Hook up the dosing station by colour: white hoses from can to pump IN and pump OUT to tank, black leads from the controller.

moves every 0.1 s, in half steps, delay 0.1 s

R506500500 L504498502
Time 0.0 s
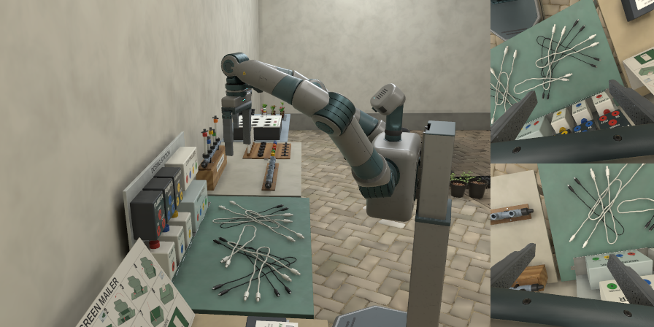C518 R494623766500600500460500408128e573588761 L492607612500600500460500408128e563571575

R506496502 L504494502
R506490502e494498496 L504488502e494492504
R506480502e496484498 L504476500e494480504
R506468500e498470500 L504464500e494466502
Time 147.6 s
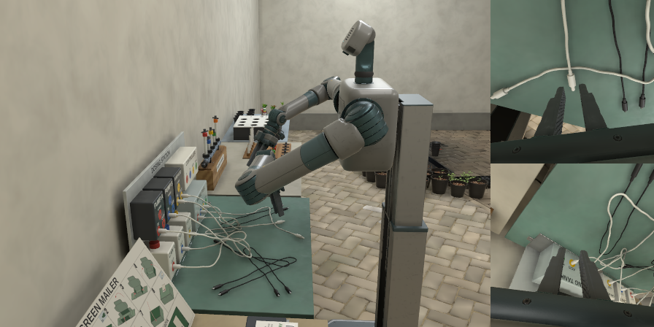C518 R502676770450582472549500413025e607594827 L532711712522597510459500591025e504644621

R502498496 L502498496
R503498494 L499498494
hold
R503498494
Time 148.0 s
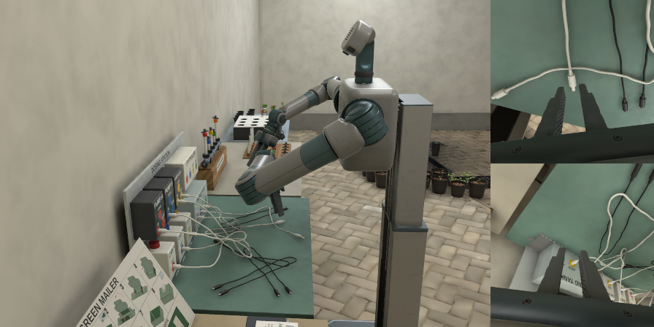C518 R502676770450582472549500413025e607594827 L532711712522597510458500591025e504644621

hold
hold
R502498498
L502500498
L502518498
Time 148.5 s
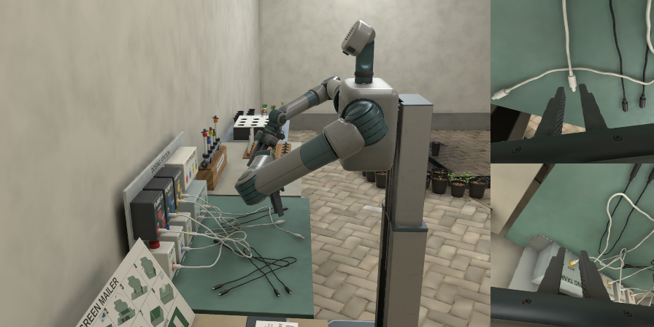C518 R502676770450582472549500413025e607594827 L532711712522597510458500591025e504644621

L500538498
L500550500
L500550500
L500540500
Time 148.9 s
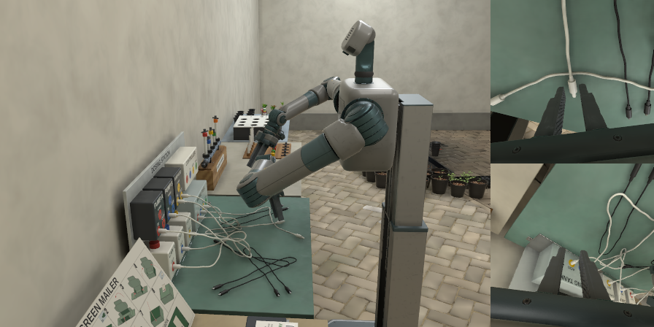C518 R502676770450582472549500413025e607594827 L531717712522597510458500591025e505646621

L502528498
L502516498
hold
hold
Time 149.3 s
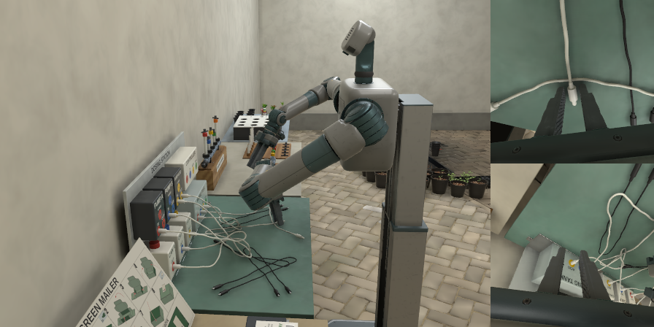C518 R502676770450582472549500413025e607594827 L532722712522597510458500591025e507649621

L500500498500500500475
hold
L502500498
hold
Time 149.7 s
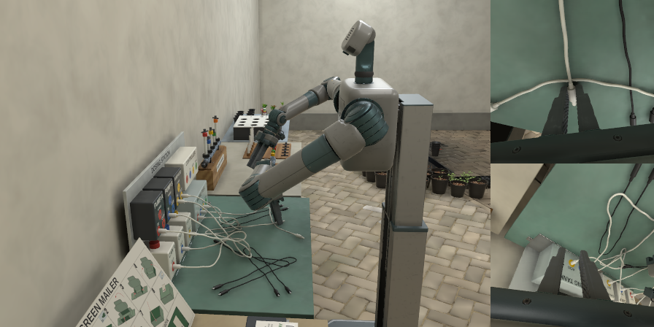C518 R502676770450582472549500413025e607594827 L531722712522597510459500591013e507649621

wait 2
L499468492500498500500
L492438485500492500500
L470414467500474500500
L450414443500456498500
L429424421500442498500
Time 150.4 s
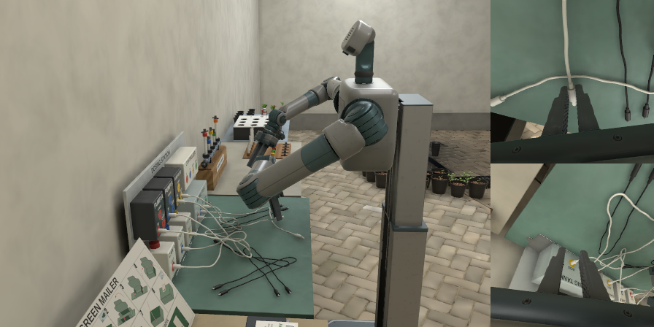C518 R502676770450582472549500413025e607594827 L530714710521597511454500589013e504646618

L418434408500434500500
L413444405500430500500
L413448403500426500500e491476382
L413448403500426500500
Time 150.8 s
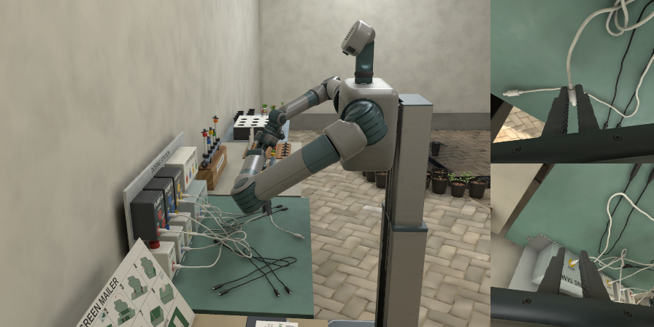C518 R502676770450582472549500413025e607594827 L517702696516597518425500567013e500642599

L411448401500426500500
L411448401498426500500
L411450399498426500500
L411450399498426500500
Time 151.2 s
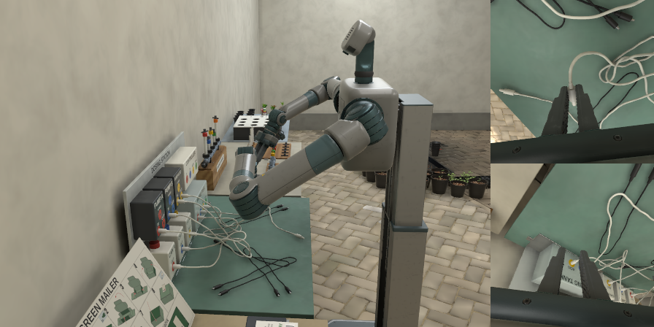C518 R502676770450582472549500413025e607594827 L502694680507597524404500529013e500638580

L411450399500428500500
L411448399500428500500
L410448397498426500500
L410448397498426500500
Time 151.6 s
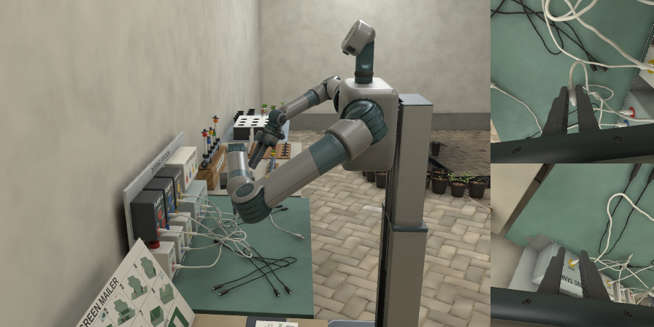C518 R502676770450582472549500413025e607594827 L486686664497597525401501487013e503634565

L410450397498426500500
L412450397498426502500
L412448395498426502500
L412448395500426502500
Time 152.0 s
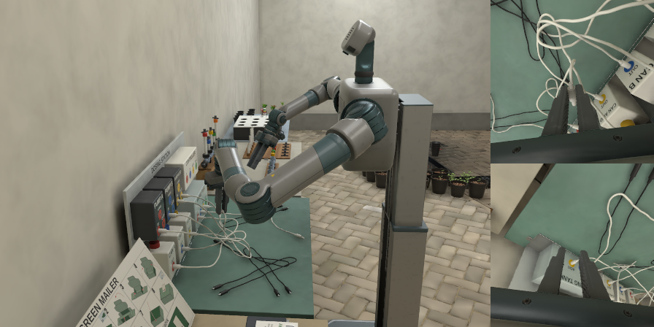C518 R502676770450582472549500413025e607594827 L471678647488597520416501446013e505629554

L412448395500426500500
L414450395500426500500
L414450395498428500500
L414456397498430500500
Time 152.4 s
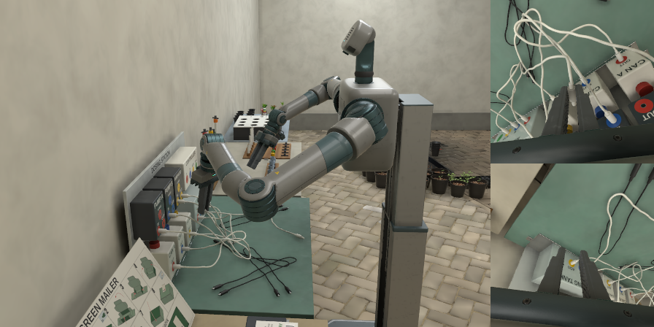C518 R502676770450582472549500413025e608594827 L456669630480597513446501416013e507624547

L417468404498434500500
L430498427500448502500
L443526454500466502500
L459548478e497512510
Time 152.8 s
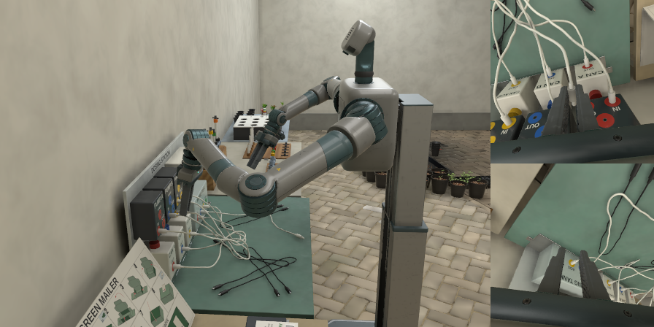C518 R502676770450582472549500413025e608594827 L442664614477597505481500402013e507620545

L471552493
L484538498
hold
hold
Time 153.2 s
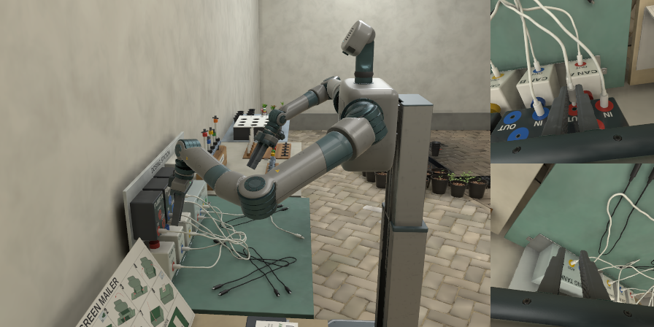C518 R502676770450582472549500413025e608594827 L436672612477597503488500401013e507622546

hold
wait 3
L502500500
L504500500
hold
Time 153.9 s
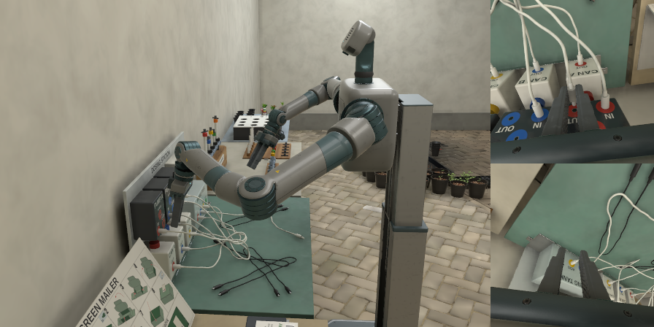C518 R502676770450582472549500413025e608594827 L435673612476597503488500401013e507622546

hold
hold
L492496499
L484496502
L480494502
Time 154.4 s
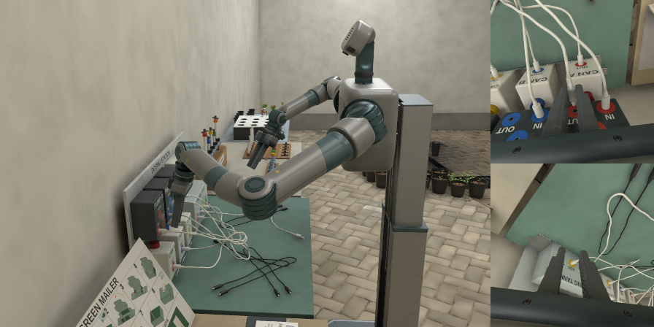C518 R502676770450582472549500413025e608594827 L435673612477597503488500401013e507623547

L482496502
L484496500
L484498500
L476498501500500504500
